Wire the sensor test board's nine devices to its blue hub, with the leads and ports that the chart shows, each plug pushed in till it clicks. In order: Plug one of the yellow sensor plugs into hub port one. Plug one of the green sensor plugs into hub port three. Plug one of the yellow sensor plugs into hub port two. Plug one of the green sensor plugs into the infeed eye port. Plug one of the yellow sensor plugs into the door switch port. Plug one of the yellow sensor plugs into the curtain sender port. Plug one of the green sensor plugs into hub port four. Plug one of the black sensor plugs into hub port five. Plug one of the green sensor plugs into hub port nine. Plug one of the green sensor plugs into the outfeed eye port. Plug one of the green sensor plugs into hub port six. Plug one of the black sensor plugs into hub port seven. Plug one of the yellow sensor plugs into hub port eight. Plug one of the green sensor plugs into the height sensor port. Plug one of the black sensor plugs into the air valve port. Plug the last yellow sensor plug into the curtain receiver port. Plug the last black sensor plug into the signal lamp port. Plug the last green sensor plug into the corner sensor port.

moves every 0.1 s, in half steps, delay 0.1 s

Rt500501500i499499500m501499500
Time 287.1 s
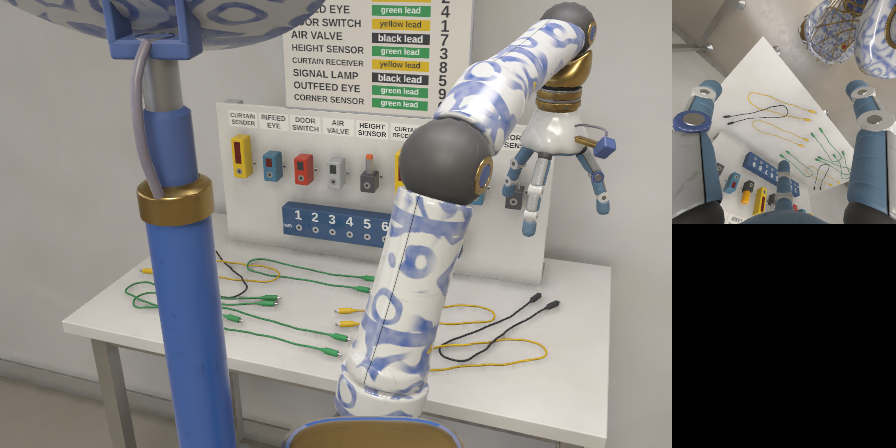C524 R579594485500600501400500500142t500418647i571541647m429541647e532555421

Ri496498501m504498501
Rt500520506i483490505m517490505
Rt500525507i483490505m517490505
Rt500525506i483490504m517490504
Rt500529501i483490502m517490502
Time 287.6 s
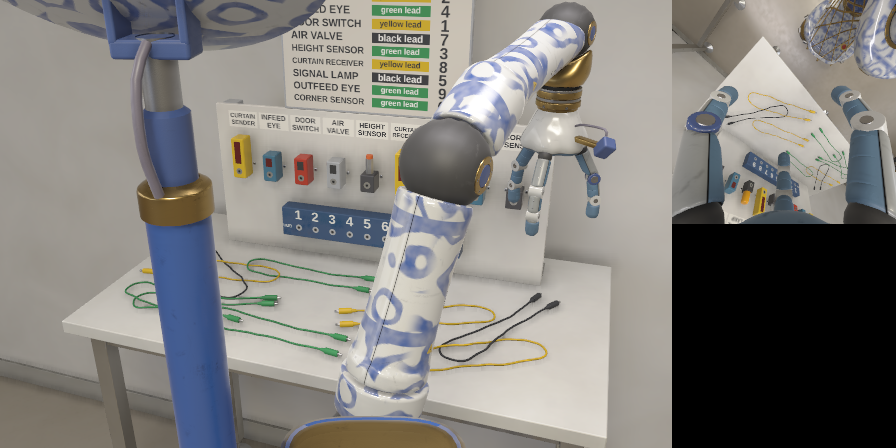C524 R579594485500600501400500500111t500438653i556532651m444532651e532555421

Rt500532497i483490501m517490501
Rt500532494i483490500m517490500
Rt500531490i483490498m517490498
Rt500529486i483490497m517490497
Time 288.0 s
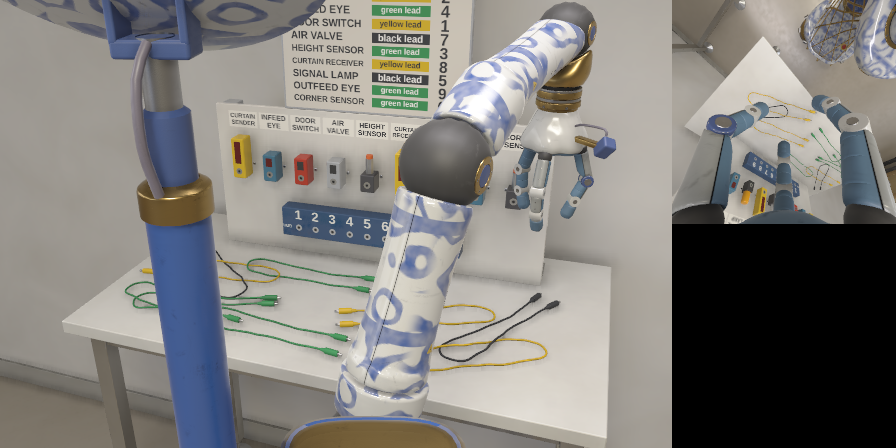C524 R579594485500600501400500500057t500475650i537521652m463521652e532555421

Rt500527484i484491497m516491497
Rt500524481i488493496m512493496
Rt500520481
Rt500517482
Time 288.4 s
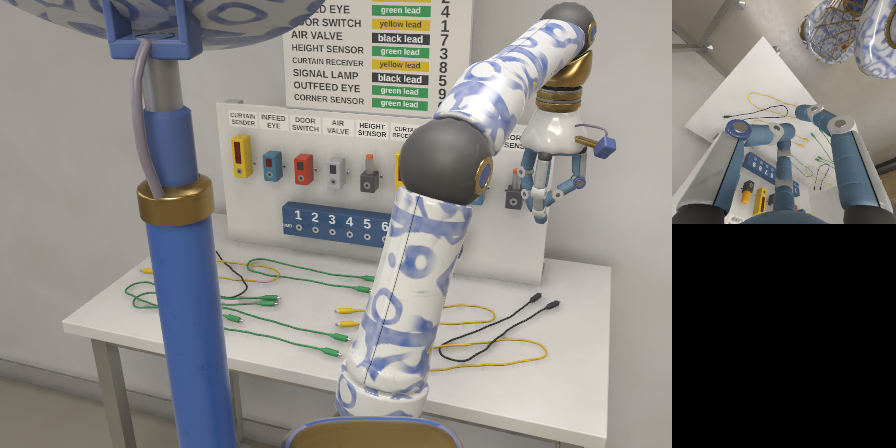C524 R579594485500600501400500500019t500505633i521512649m479512649e532555421

Rt500514484i498499499m502499499 B501502500
Rt500511482 B505506500
Rt500506490 B511513500
Rt500502494 B516520500
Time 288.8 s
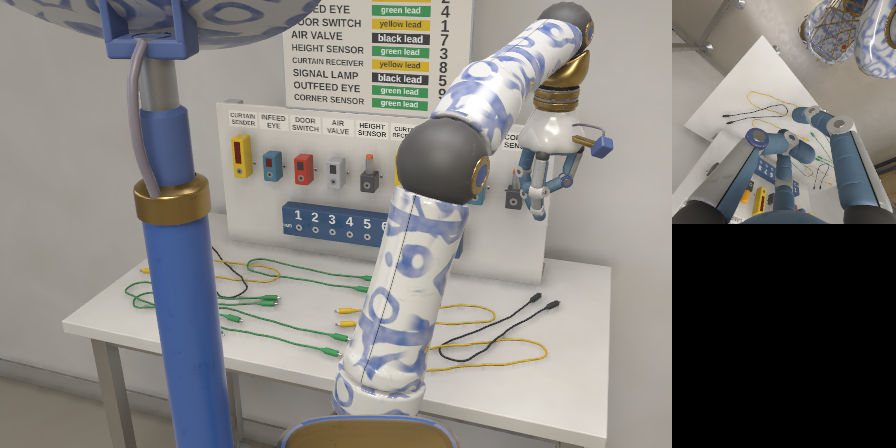C524 R578594485500600501400500501027t500525611i517510647m483510647e531555422

Rt500500497 B521527501
Rt500500497 B525532501
Rt500500496 B530538501
Rt500500496 B534543501
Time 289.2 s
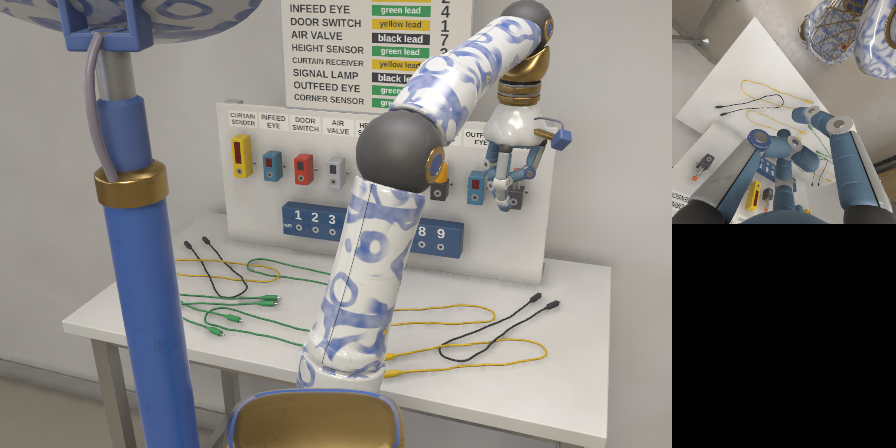C524 R565594495500600501400500500028t500528603i517509647m483509647e520555431

B538547501
Rt500500498 B540551501
B543554501
B545556501
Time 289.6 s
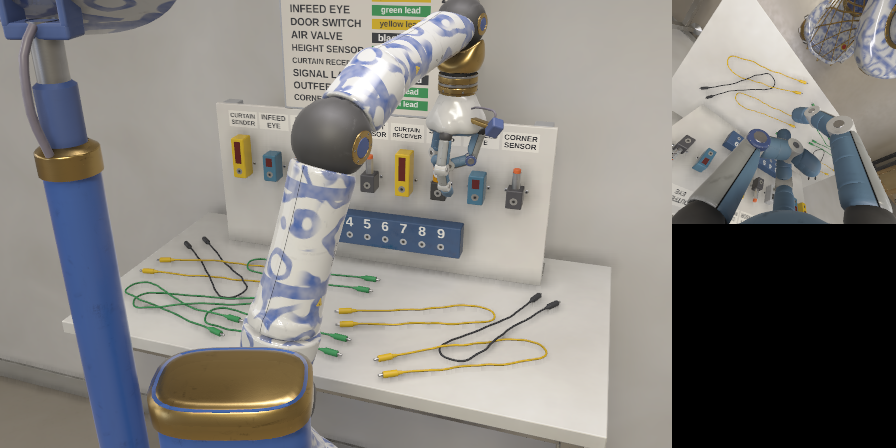C524 R545594512500600501400500500028t500528599i517509647m483509647e501555446

Rt500500501 B546557501
B545558501
Rt500500502 B545557501
Rt500501502 B544556501
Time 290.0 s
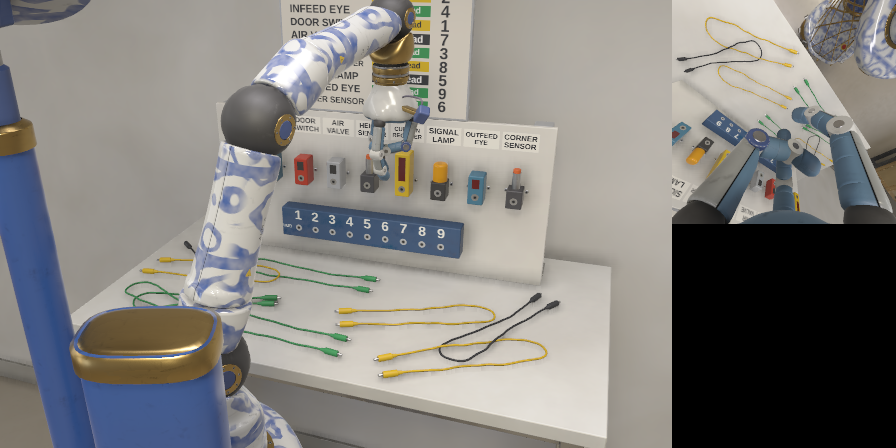C524 R524594529500600501400500500028t500528600i517509647m483509647e477555465

B543554501
Rt500500502 B540551501
Rt500500501 B538547501
B534543500
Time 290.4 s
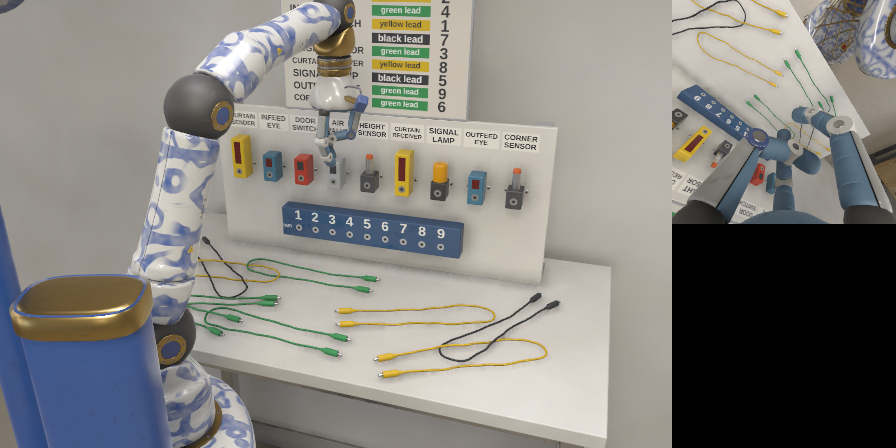C524 R498594549500600501400500499028t500528602i517509647m483509647e455555483

B530538500
B525532501
B521526501
B516520500
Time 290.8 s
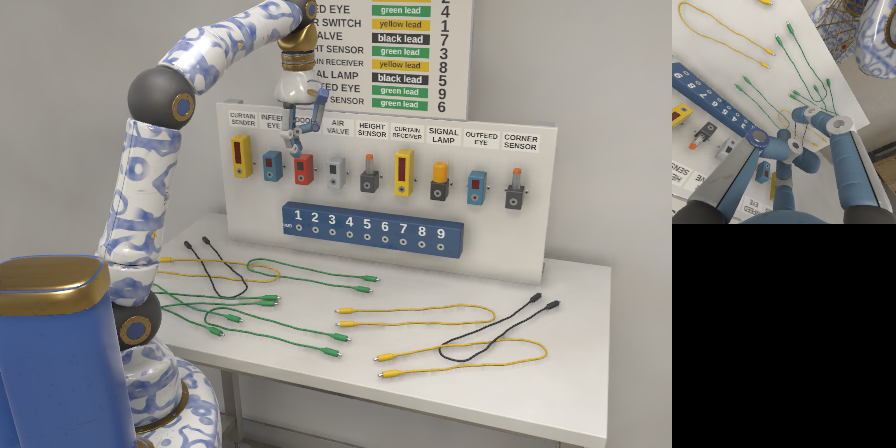C524 R483594561500600501400500499028t500528603i517509647m483509647e438555496

B511513500
B505506500
hold
hold
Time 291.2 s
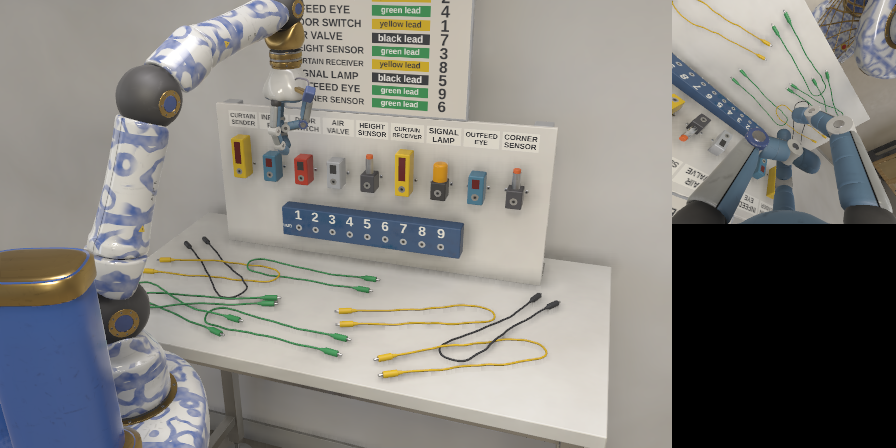C524 R478594565500600501400500499028t500528603i517509647m483509647e432555501

hold
hold
hold
R491508504
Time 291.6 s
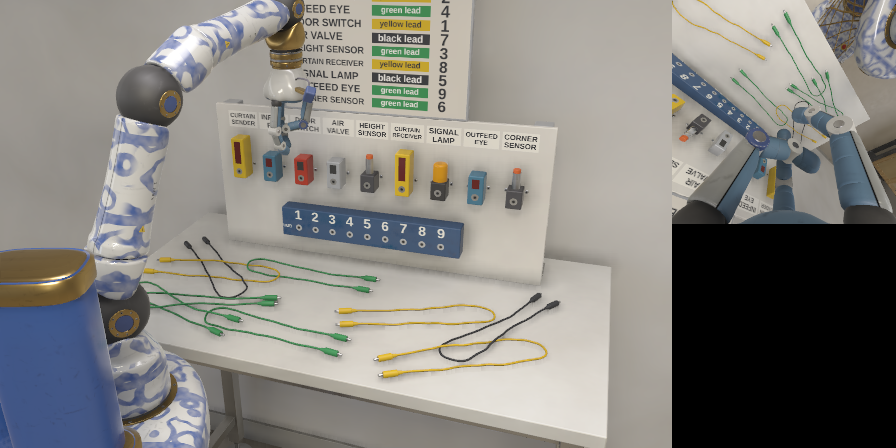C524 R478594565500600501400500499028t500528603i517509647m483509647e432555501

R477518512
R459534521500500502500
R441548530
R425562539499500504500
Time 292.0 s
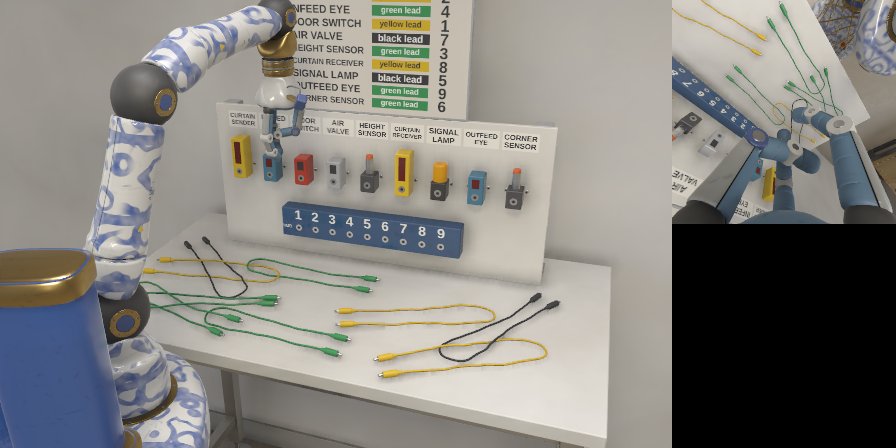C524 R472600568499600501400499499028t500528603i517509647m483509647e430555500

R413570543
R408574546501500504500
R408576546
R410576546
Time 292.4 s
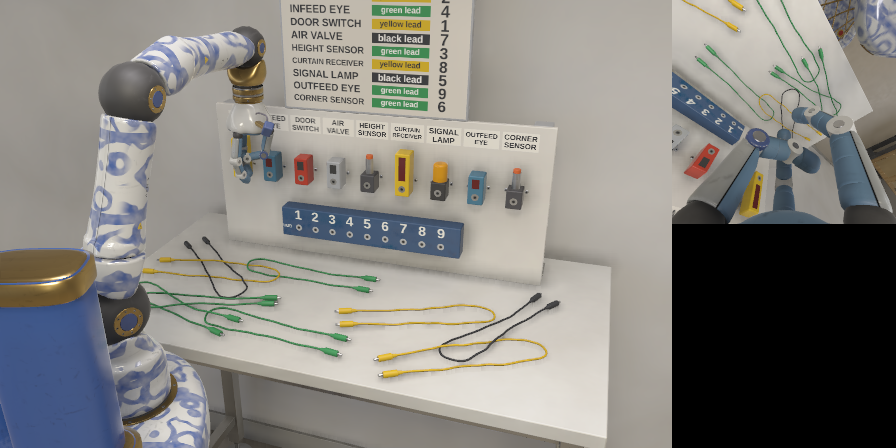C524 R454615577497600500400497499028t500528603i517509647m483509647e426554501

R410576546502500502500
R408576548
R408576548501498504500
R408576546
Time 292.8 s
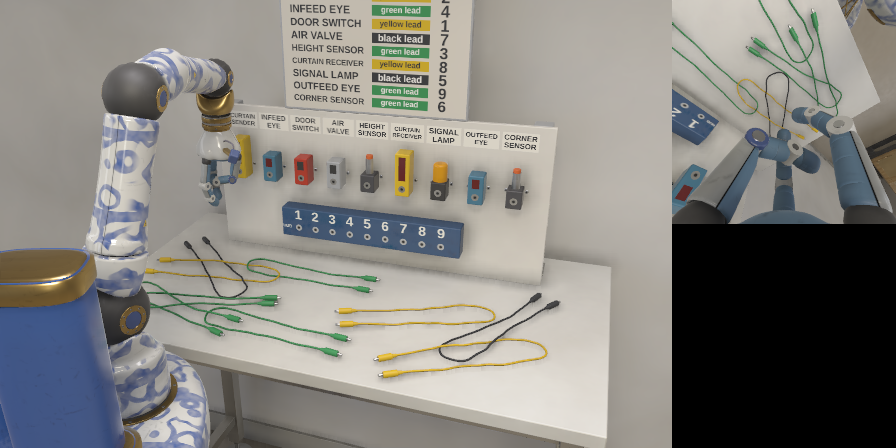C524 R437629586496600500400496499028t500528603i517509647m483509647e425555506

R410576546
R408576548502500502500
R410576548
R410576548502500502500
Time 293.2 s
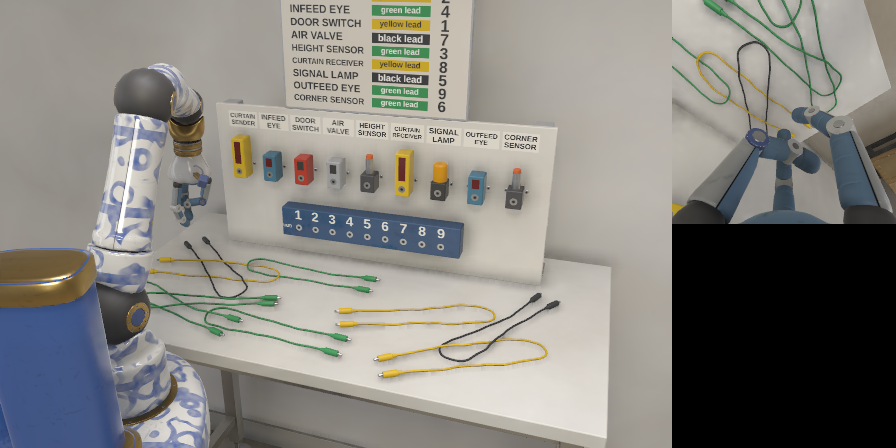C524 R418645596494600500400494499028t500528603i517509647m483509647e426560518

R410576548501500504500
R408578548
R410576548501500504500
R418568544
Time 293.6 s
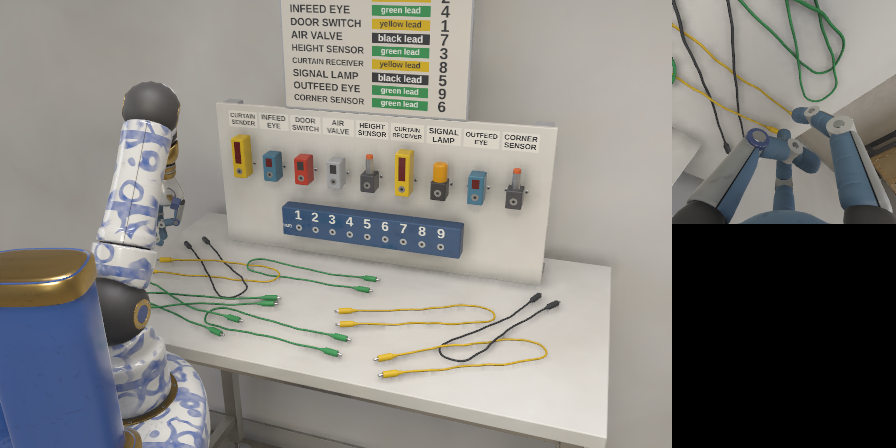C524 R396664607492600499400492499028t500528603i517509647m483509647e423569533

R434558536503500505500
R452540526
R470524519
R486512510
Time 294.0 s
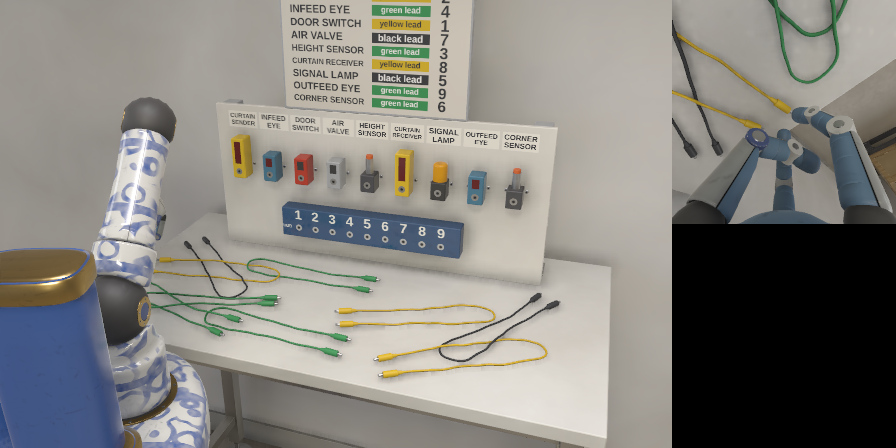C524 R383674614490599499401490499028t500528603i517509647m483509647e417578544

R497504504
hold
hold
hold
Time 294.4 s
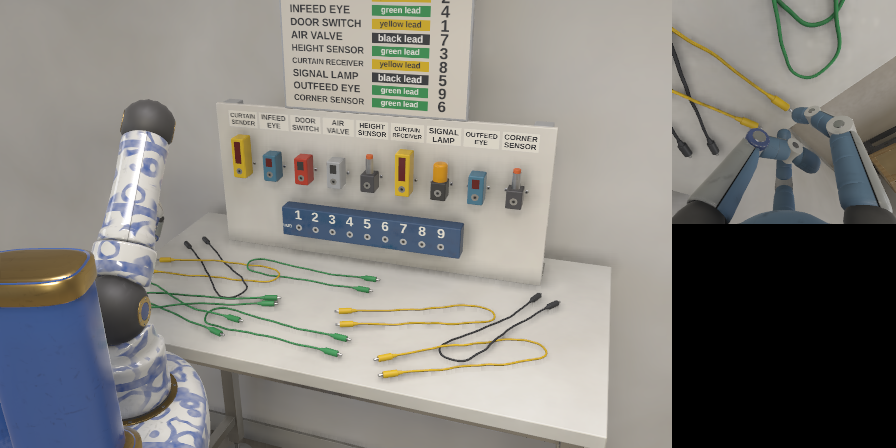C524 R382675615490599500401490499028t500528603i517509647m483509647e416579546

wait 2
R510510500
R521520498500502500500
R529532497
R529538497500504502500
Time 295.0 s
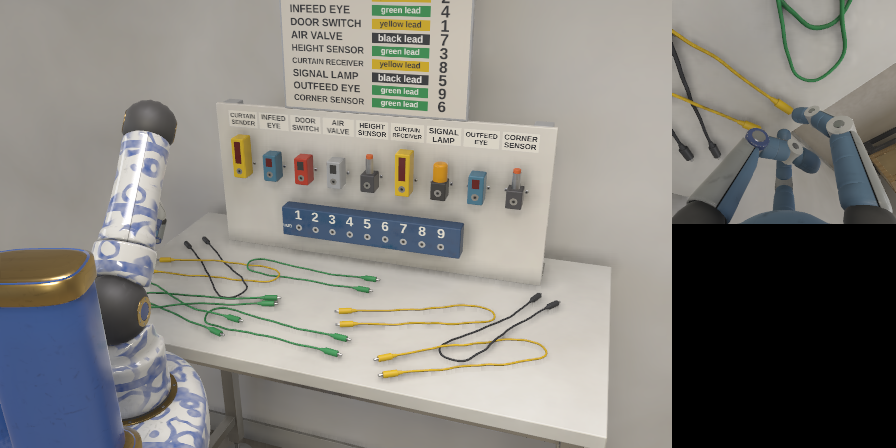C524 R384677614490599500401490499028t500528603i517509647m483509647e417579546

R521536498
R511524498
R502510498
R500502500
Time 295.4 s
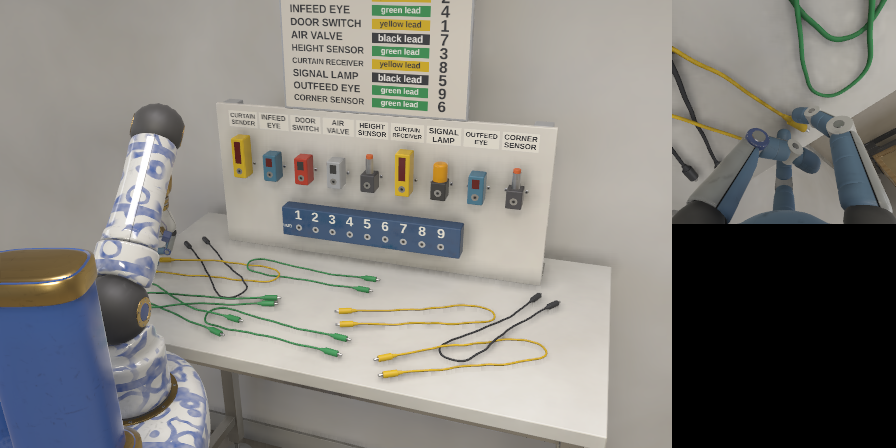C524 R389684614489599500401489501028t500528603i517509647m483509647e420582547

hold
hold
hold
R500502500
R500504500
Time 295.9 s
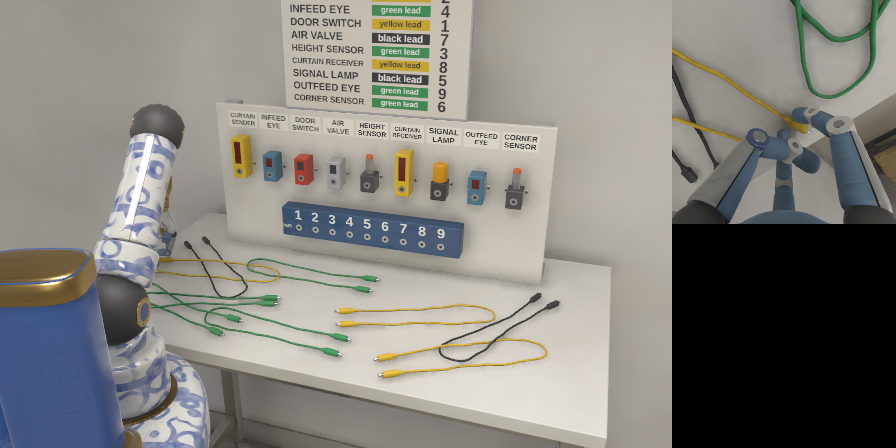C524 R389685614489599500401489501028t500528603i517509647m483509647e420582547

R500504500
R500504500
R500504498
R500504500
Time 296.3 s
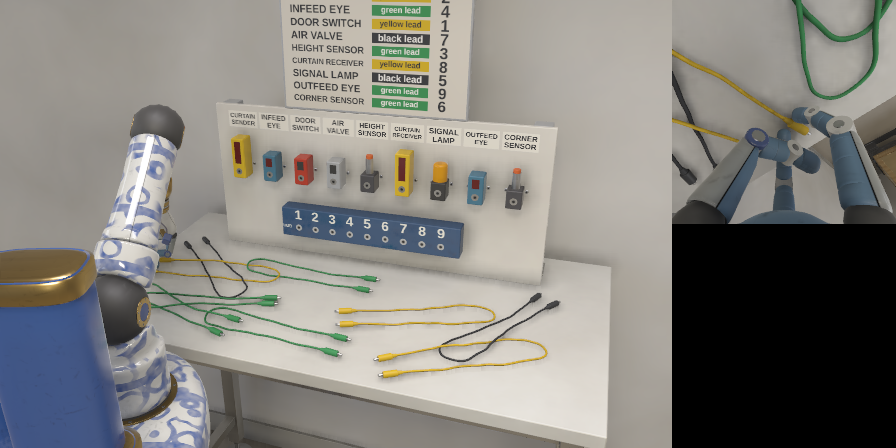C524 R389686614489599500401489501028t500528603i517509647m483509647e420582548

R500504500
R500504500
R500504498
R500506500
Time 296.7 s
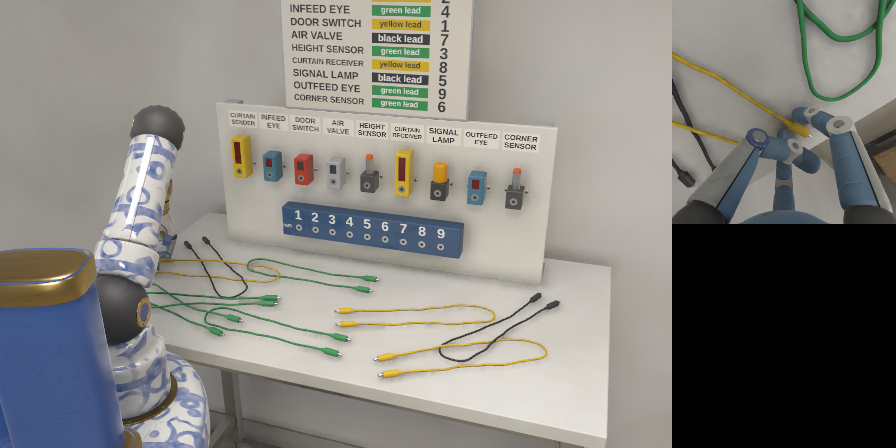C524 R389686614489599500401489501028t500528603i517509647m484509647e420582548

R500500500
hold
Rm499501500
hold
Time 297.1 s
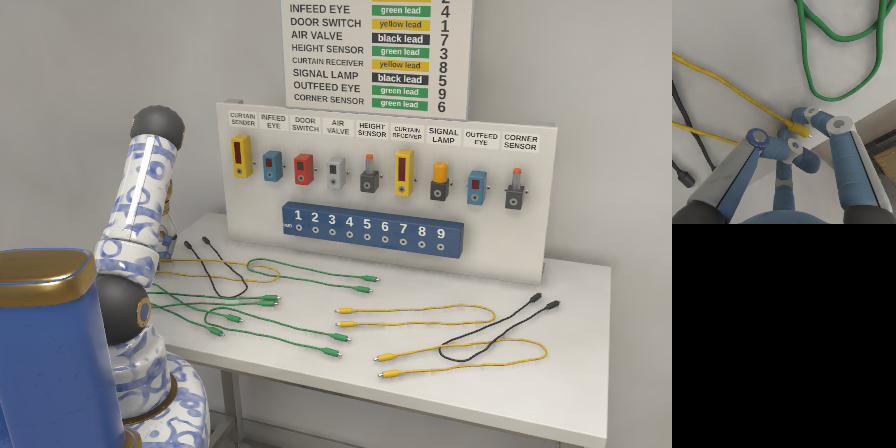C524 R389686614489599500401489501028t500528603i516509647m484509647e420582548

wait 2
R498498500500500498500
R498496500
Rm500499500
hold
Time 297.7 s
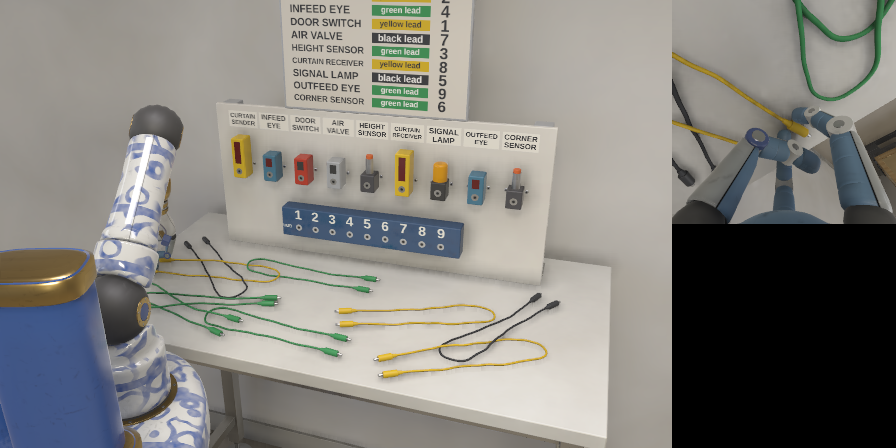C524 R388686614490599500401490501029t500528603i516509647m483510647e419582548

hold
Ri487493494m512494496
Ri485492492m515492492
Ri485492492m515492492
Ri486492490m514492490
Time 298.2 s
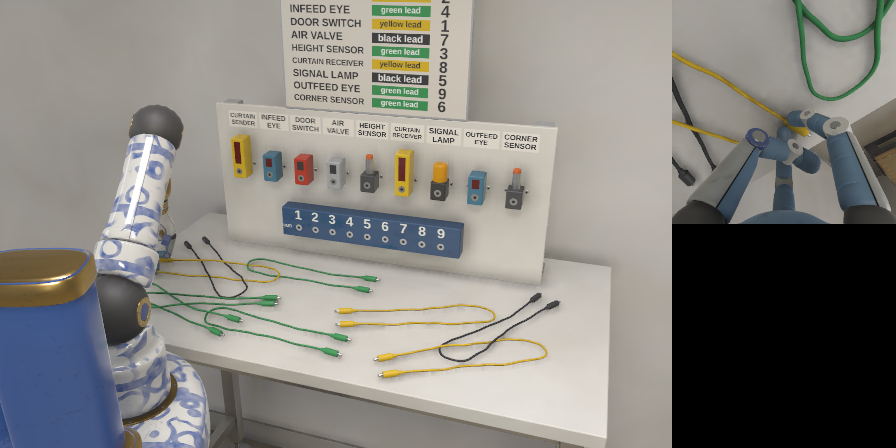C524 R388686614490599500401490501017t500528603i508505643m490505644e419582548

Ri486494490m515495490
Ri486496491m515497491
Rt500500499
Rt500499497i486499492
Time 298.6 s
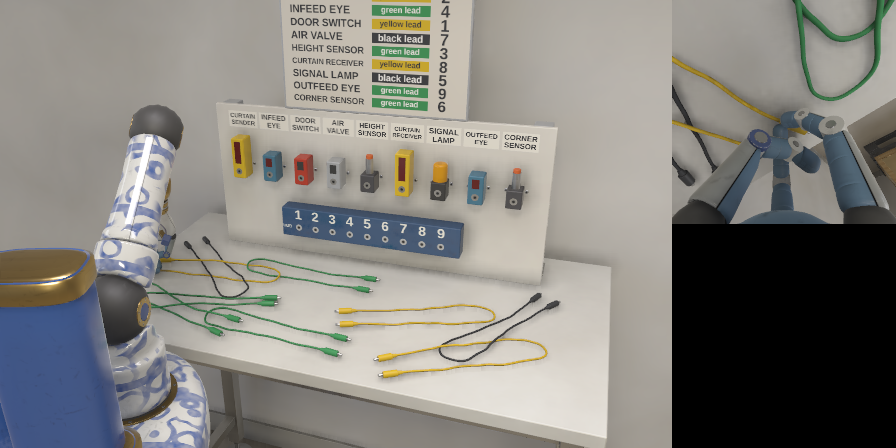C524 R388686614490599500401490501014t500528603i508500641m491500642e419582548

hold
hold
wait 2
R500492500
R502482500500502500500
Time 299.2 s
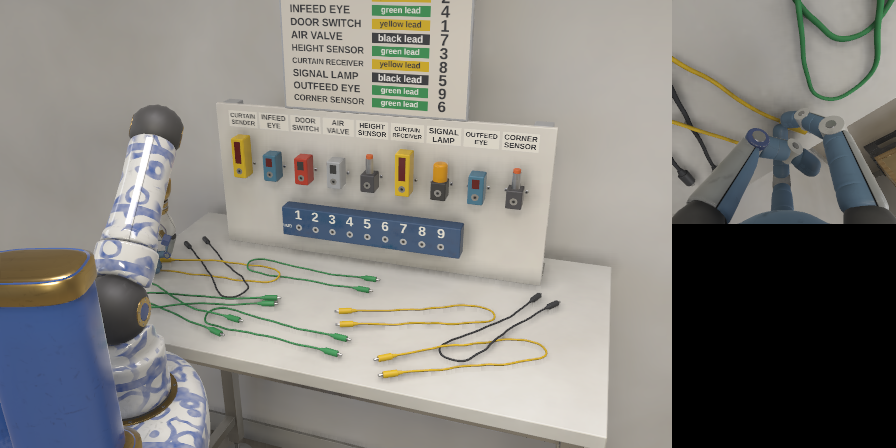C524 R388686614490599500401490501014t500527600i508500641m491500642e419582548

R510468500500508500500
R523458498500514500500
R544454494500528500500
R563454491498542498500
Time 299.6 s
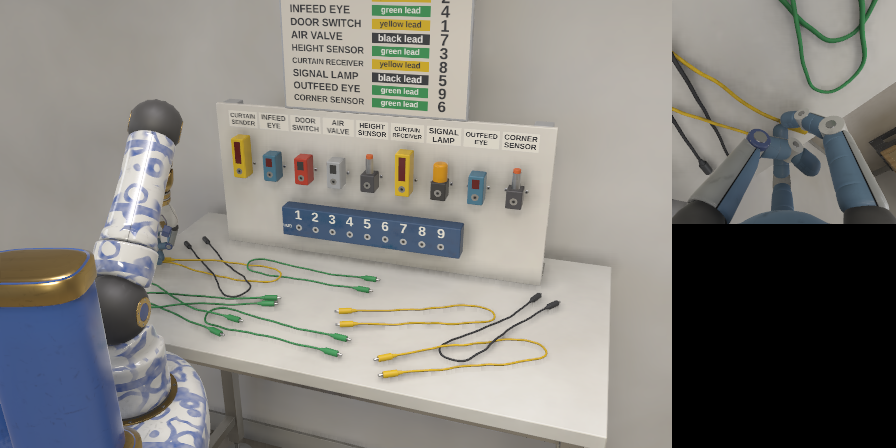C524 R392679614490599501401490508014t500527600i508500641m491500642e420579545

R583458489498556498500
R594464489500564498500
R600468490500568498500
R599470492498570500500
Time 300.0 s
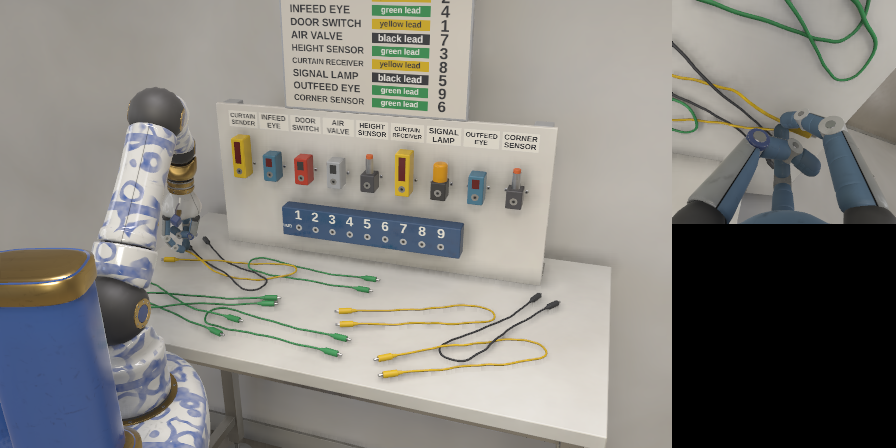C524 R409671612492600505413490548012t500527600i507500641m492501641e423572537

R599470494498570500500
R596472496498568498500
R596470496498568498500
R596472498498570498500
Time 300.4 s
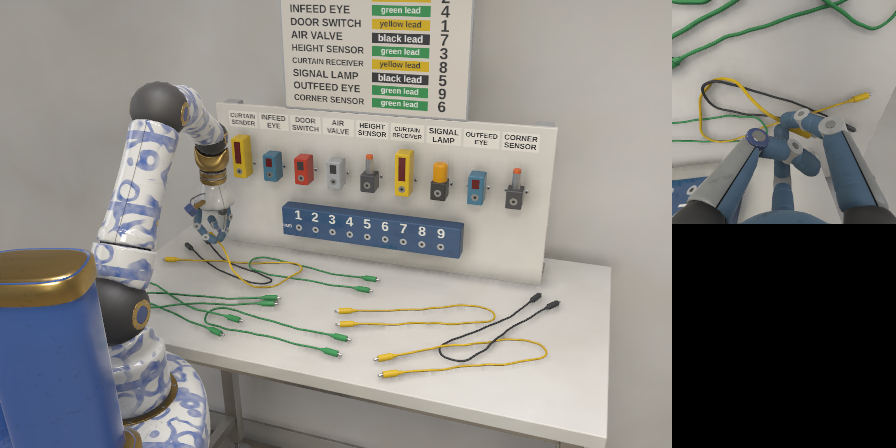C524 R430665610495600507447491584012t500527600i507500641m492501641e426568532

R598472498498570498500
R596472498500568498500
R598474496500568498500
R598474498498568500500
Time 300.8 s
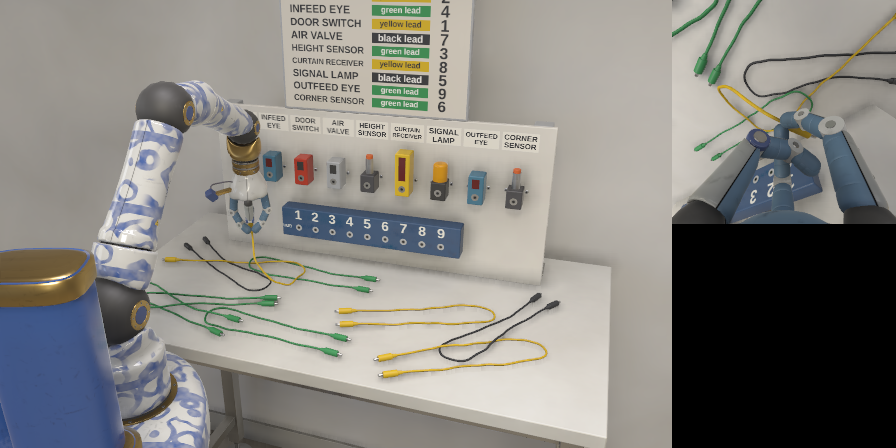C524 R451659609500600508494492600012t500527600i507500641m492501641e429568531

R591480505498562500500
R579490511498552498500
R560500515500538498500
R543508520500524498500
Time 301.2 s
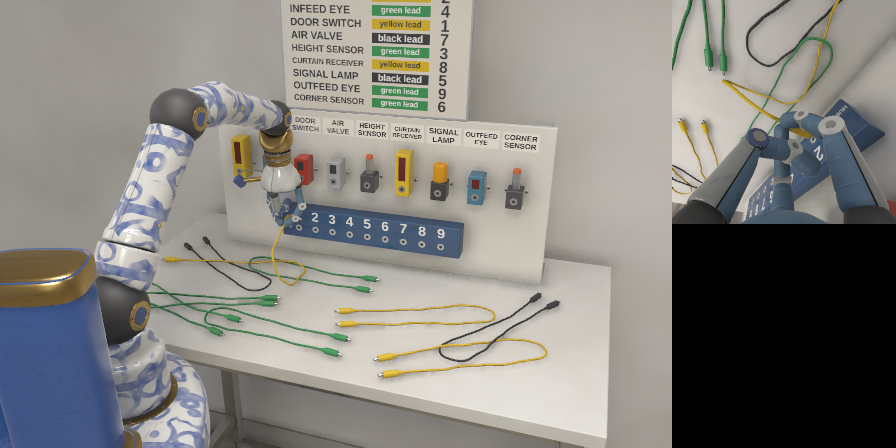C524 R469655610503600506536493593012t500527600i507500641m492501641e434572534

R523512519
R509512516
R502506509502500500500
hold
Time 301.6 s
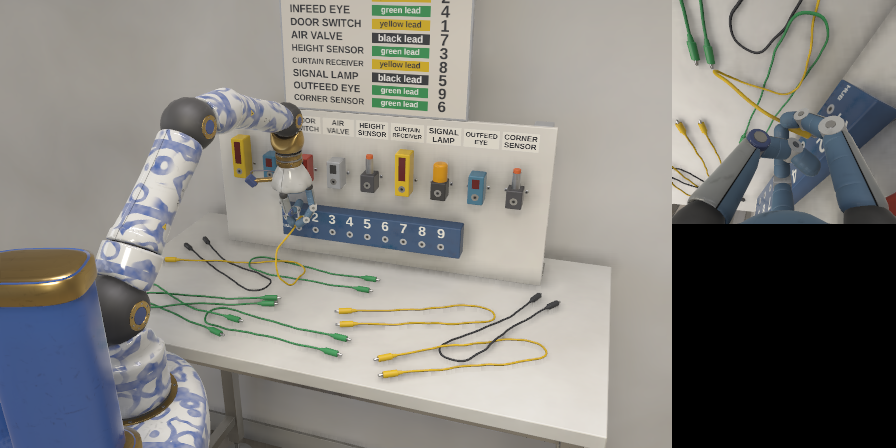C524 R474658614503600506542493590012t500527600i507500641m492501641e437577538

hold
hold
hold
hold
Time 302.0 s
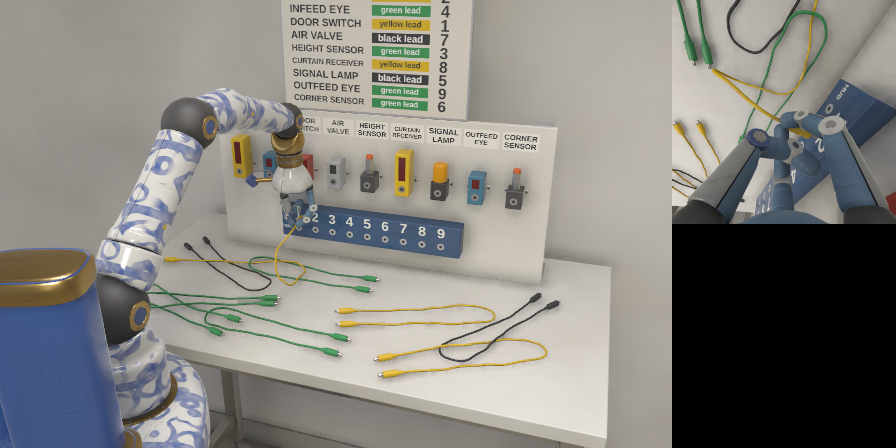C524 R474658614503600507543493590012t500527600i507500641m492501641e437577538

hold
R495508505
R492516511
R487526516
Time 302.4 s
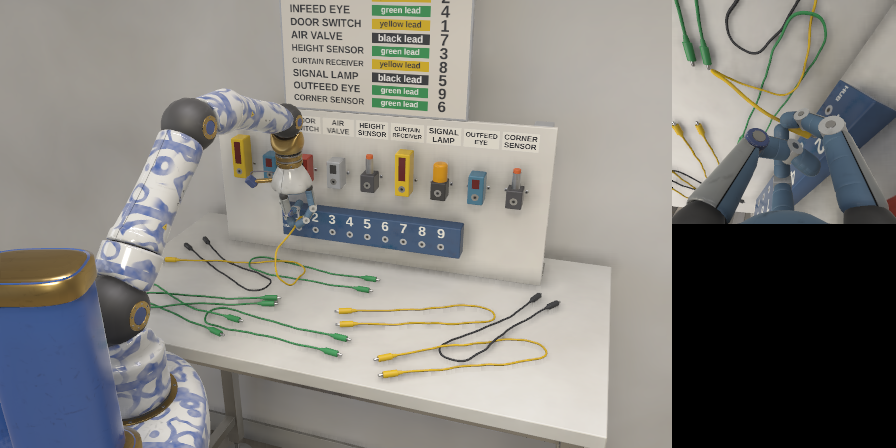C524 R473659615503600507543493590012t500527600i507500641m492501641e437577539

R486530520500498500500
R486532522
R486530520500498500500
R489522514
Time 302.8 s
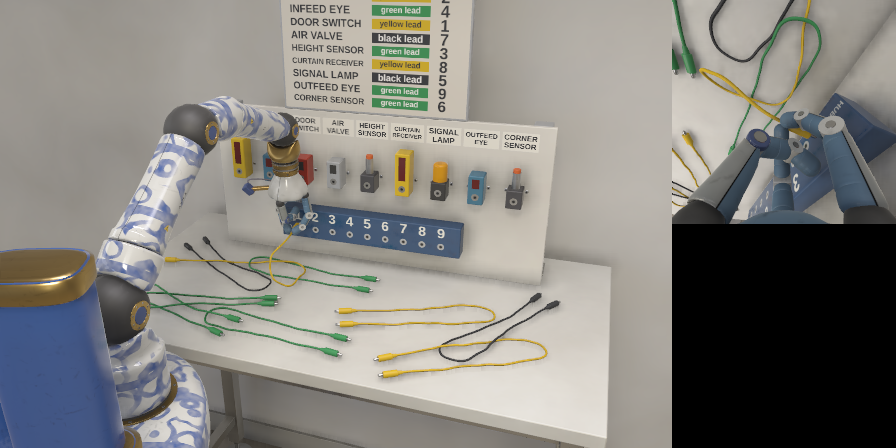C524 R470665619503600506542493591012t500527600i507500641m492501641e436581542

R492516511
R499510508
R505508507
R507506505
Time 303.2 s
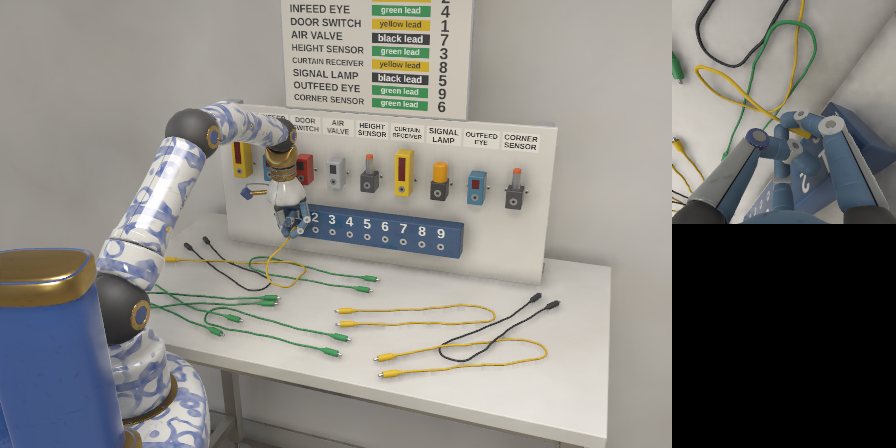C524 R469668621503600506541493591012t500527600i507500641m492501641e436583545

R507506505
R505502505505498497500
R503496507509498496500
R501492506514500492500
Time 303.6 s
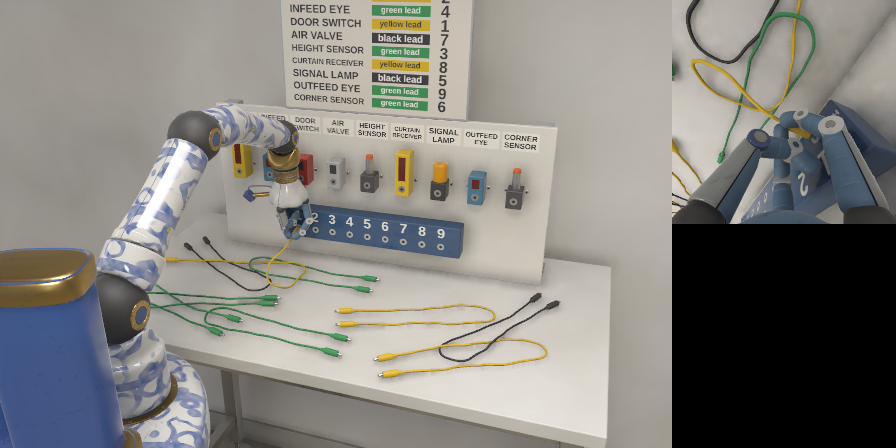C524 R470669622504600508541491591012t500527600i508499641m492500641e437585545

R501492506518500493500
R501494504513500494500
hold
R501498504t500500501
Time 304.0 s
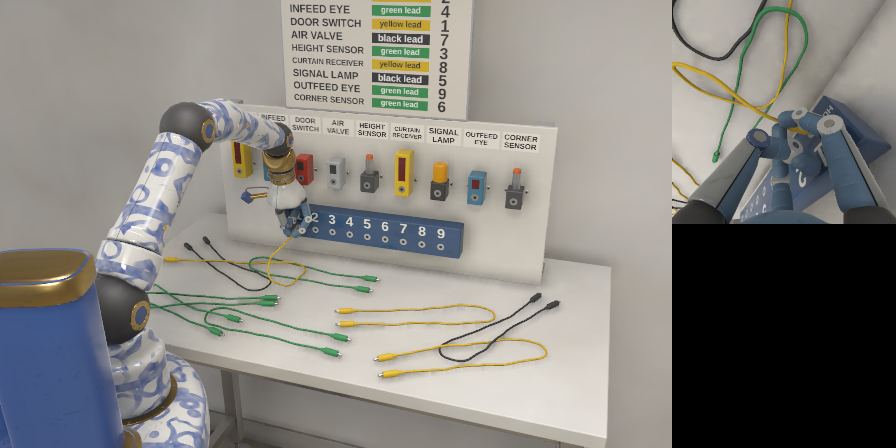C524 R470668623508598517540482590013t500527600i508497640m492498640e435580542

R501498504t500501501
R501498504504500499500t500501501
R503496507513500494500t500501502
R502494509522500490500
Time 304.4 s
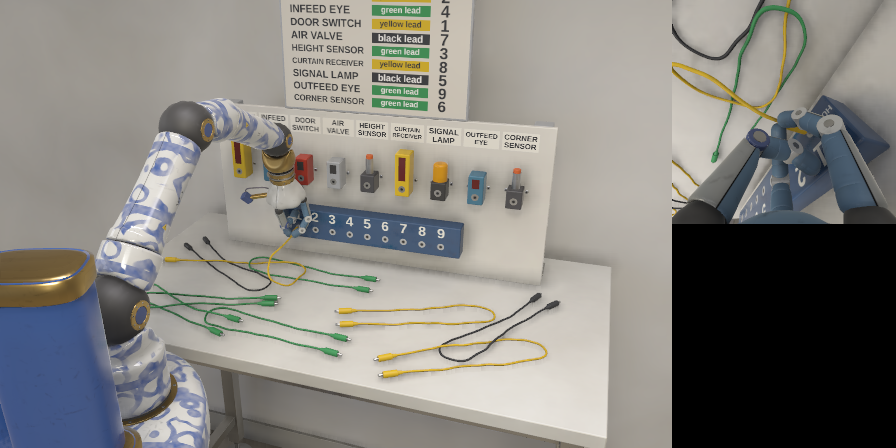C524 R470668623509598518540480589014t500528601i507496640m492497640e435579542

R504492513520500492500
R505494515
R507498518
R505500515
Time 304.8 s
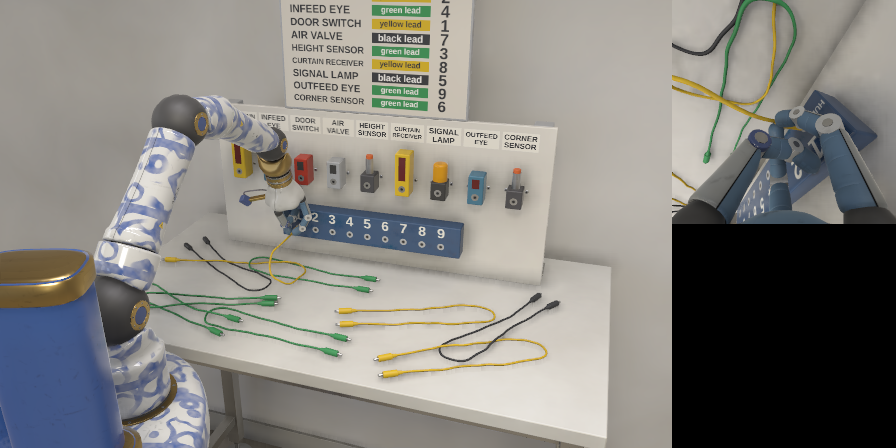C524 R471667625513595528539469587017t500529602i507493639m492494639e433575538

R504498513
hold
hold
hold
R498498498
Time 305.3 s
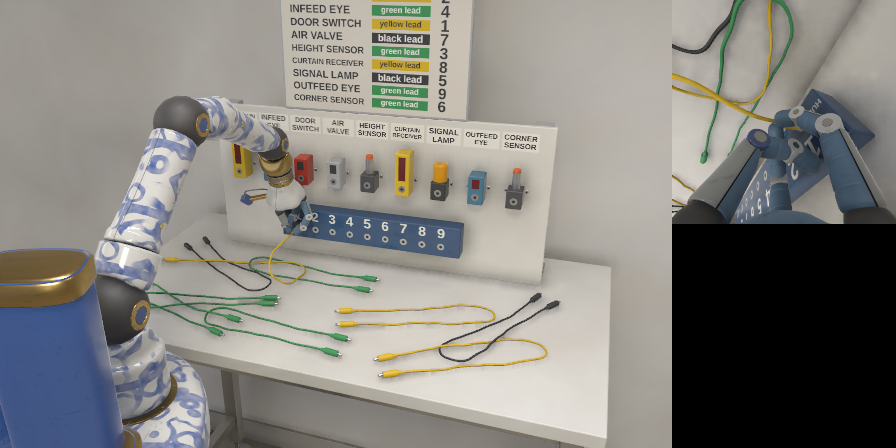C524 R471667626513595528539469587017t500529602i507493639m492494639e433576539

R496498489
hold
R499500496
hold
